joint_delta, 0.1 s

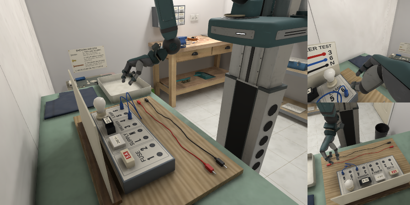R joints 20 56 135 -70 53, 509 -127 182, 63 28 -73, 50 -86 10, 10, tips 15 29 124, 15 65 125, 7 43 74. Torso joints 824. Camera 697 591 461, -34 -81 -47, -91 41 -5

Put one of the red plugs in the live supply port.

R498497500508500502t500498500i500503500m500500500
